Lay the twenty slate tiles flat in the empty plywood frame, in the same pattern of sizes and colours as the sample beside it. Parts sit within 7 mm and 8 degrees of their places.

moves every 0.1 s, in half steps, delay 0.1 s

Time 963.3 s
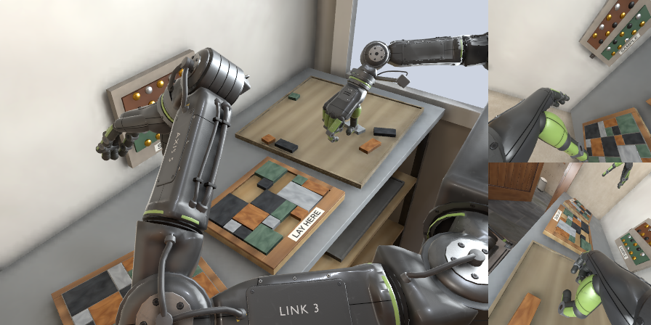C539 R558662476494600495421492439021t517521606i517572607m507543574r490540566l478540559e649610478 L454607381471594485579515440096t515512623i521394624m504394625r487393622l472396602e475596305

R545502581503512497500
R542506572503510497500
R533514561504508498500
R528522548503508497500
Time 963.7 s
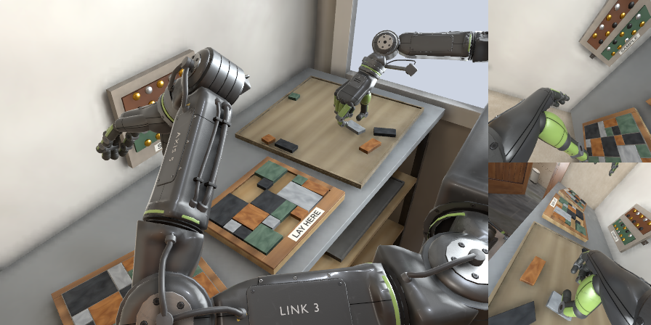C539 R567663492495600497417495445021t517521606i517572607m507543574r490540566l479539560e653609476 L454607381471594485579515440096t515512623i521394624m504394625r487393622l472396602e475596305

R519530531501506498500
R510534516501504498500e495500503
R503530505
R500520500
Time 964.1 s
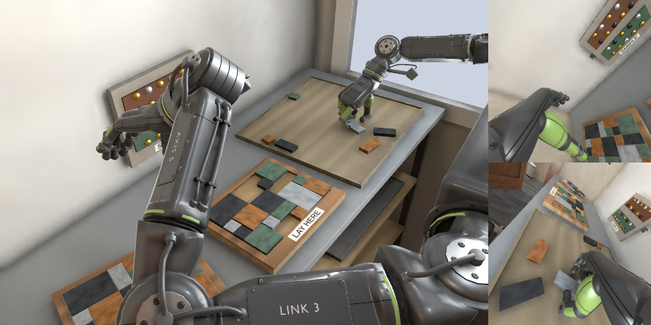C539 R570670497497600498415496448021t517521606i517572607m507543574r490540566l479539560e652609477 L454607381471594485579515440096t515512623i521394624m504394625r487393622l472396602e475596305

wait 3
R500498497
hold
R498498496
hold
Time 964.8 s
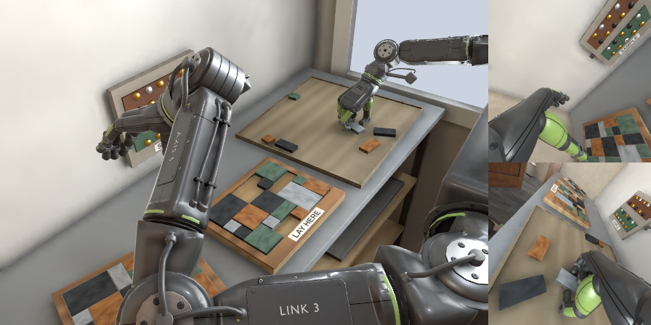C539 R570672497497600498415496448021t517521606i517572607m507543574r490540566l479539560e652610477 L454607381471594485579515440096t515512623i521394624m504394625r487393622l472396602e475596305

hold
hold
R501496496t501505500i501495500
hold
R501496496502500501500
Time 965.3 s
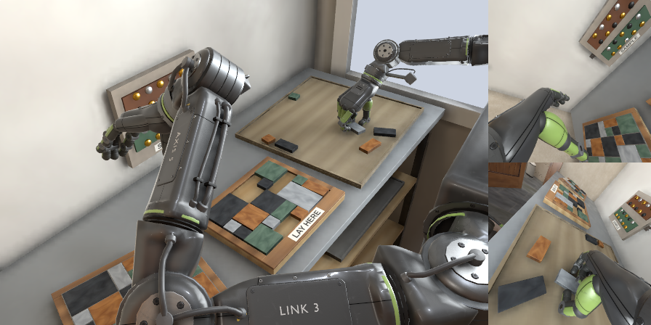C539 R570672497497600498415496448016t517524606i517568607m507543574r490540566l479539560e652610477 L454607381471594485579515440096t515512623i521394624m504394625r487393622l472396602e475596305

Ri500495500
R501496498t499497500i500498500
Rt499500499i500498499m500500499r500500499l500500499
Rt500504499i501496498m500500497r500500497l500500498
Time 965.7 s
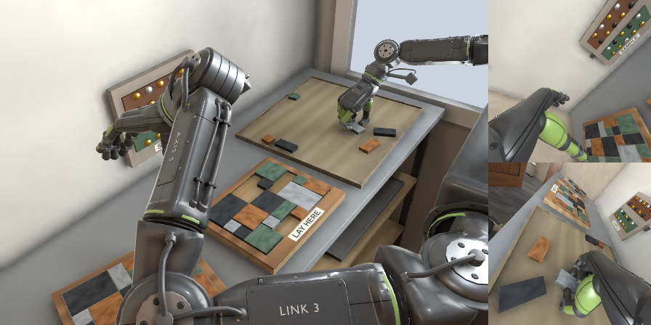C539 R570672496496600498415496448016t517524606i517566608m507543574r490540566l479539560e652609477 L454607381471594485579515440096t515512623i521394624m504394625r487393622l472396602e475596305

R501496498t500507498i501494497l501500497
R500486497m500500497r500500497
R498476496t501507498i501492498m500500497r500500497l501501497
R492462488500498500500m500500497r500500497
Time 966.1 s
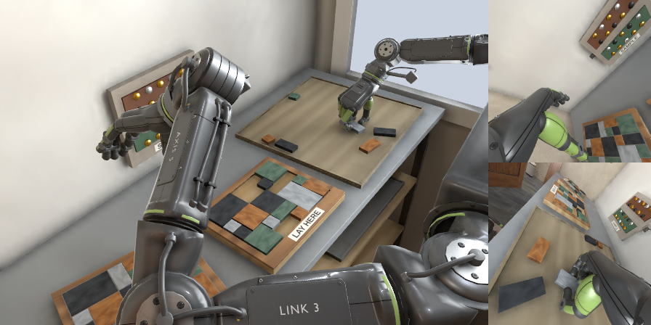C539 R569670496496600498415496448013t517526606i517565607m507543570r490540562l479539556e653609476 L454607381471594485579515440096t515512623i521394624m504394625r487393622l472396602e475596305

R481456479499494502500i501491497m500500497r500500497l500500498
R461460463499494502500t500507497m500500497r500500497l500500498
R443472446499492502500
R428484434499492502500m500500497r500501497l500501498
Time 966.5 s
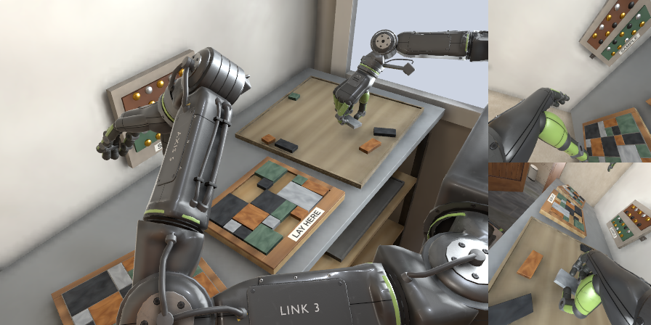C539 R561662489495600497417495444013t518526607i517565608m507543567r491540559l479540554e649609478 L454607381471594485579515440096t515512623i521394624m504394625r487393622l472396602e475596305

R423492427499492502500
R421494426499490502500e441510516
R423496427499490502500m500501498r499501499l500501499e433506515
R423498427497492503500e427506513
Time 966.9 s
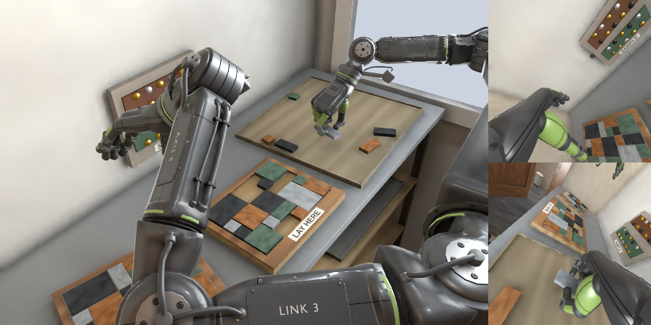C539 R544661475495600496422493438013t518526607i517565608m507543564r491541557l479540552e636611482 L454607381471594485579515440096t515512623i521394624m504394625r487393622l472396602e475596305

R421498426497492503500
R423496427499492502500m500501499r500501499l500501499
R423496427499490502500
R423498427497490503500
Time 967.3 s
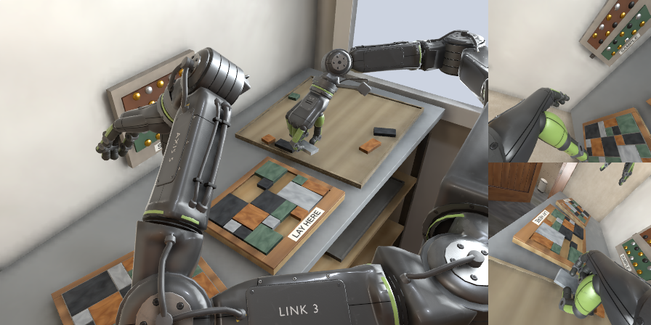C539 R527661459494600494426492433014t518526607i517565608m507545563r490542556l478542551e619613483 L454607381471594485579515440096t515512623i521394624m504394625r487393622l472396602e475596305

R423498427497492503500
R423498427499492502500e409500485
R424496428500492503500
R425496431500492503500
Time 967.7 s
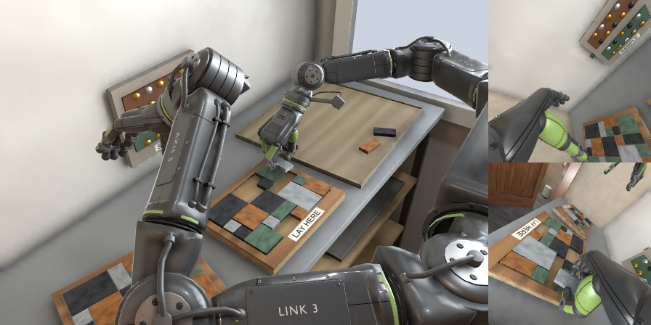C539 R509661444494599492430490429014t518526607i517565608m507545563r490542556l478542551e600614480 L454607381471594485579515440096t515512623i521394624m504394625r487393622l472396602e475596305

R427500431499492502500
R435502440497492503500
R448504450497494503500
R462508464499496502500e456504475
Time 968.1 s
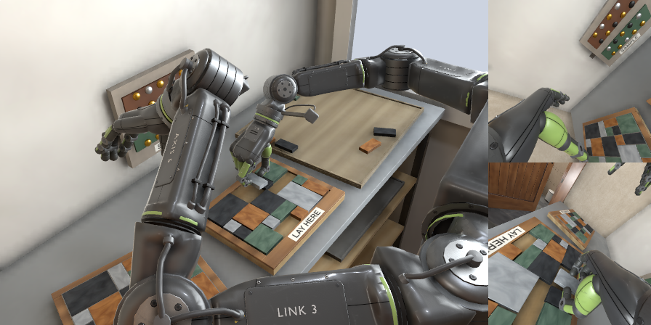C539 R494662431493599490435488425014t518526607i517565608m507545563r490542556l478542551e583617473 L454607381471594485579515440096t515512623i521394624m504394625r487393622l472396602e476596305

R478512477
R490508490
hold
R503496500
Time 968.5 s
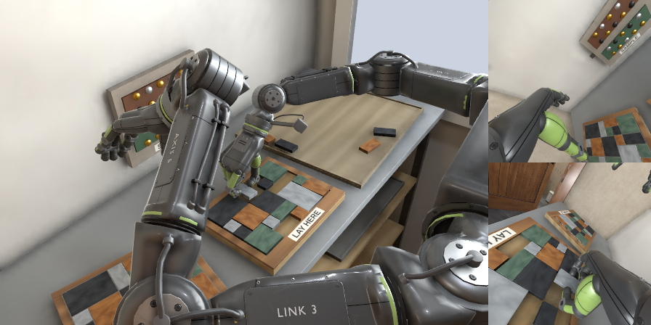C539 R491664428493599490435488425014t518526607i517565608m507545563r490542556l478542551e579617471 L454607381471594485579515440096t515512623i521394624m504394625r487393622l472396602e476596305

R503496500
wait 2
R504496501
R506496502
hold
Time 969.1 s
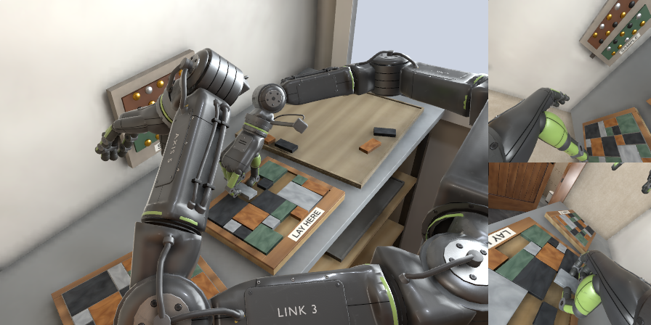C539 R491664428493599490435488425014t518526607i517565608m507545563r490542556l478542551e580617471 L454607381471594485579515440096t515512623i521394624m504394625r487393622l472396602e476596305

hold
Rt499507496r500501500
hold
R502500501500498500500
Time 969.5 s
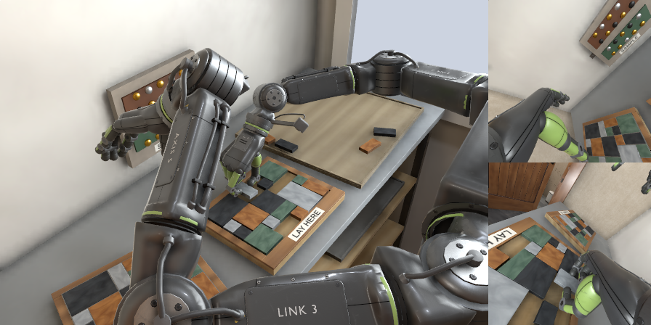C539 R491664428493599490435488425014t517526607i517565608m507545563r490543556l478542551e580617471 L454607381471594485579515440096t515512623i521394624m504394625r487393622l472396602e476596305

R502504501
R502508501500498500500
R501510498
R500508497
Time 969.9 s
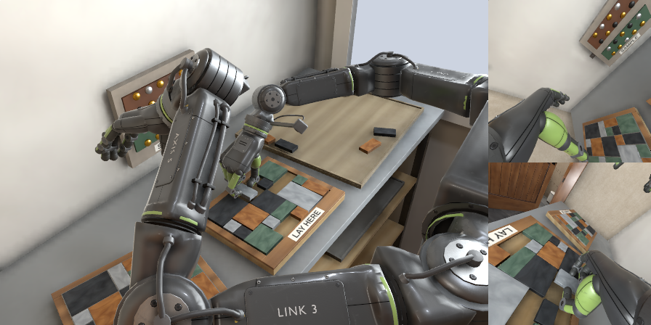C539 R491666429493599490436488424014t517526607i517565608m507545563r490543556l478542551e579618471 L454607381471594485579515440096t515512623i521394624m504394625r487393622l472396602e476596305

R499508494
R499504494
hold
hold
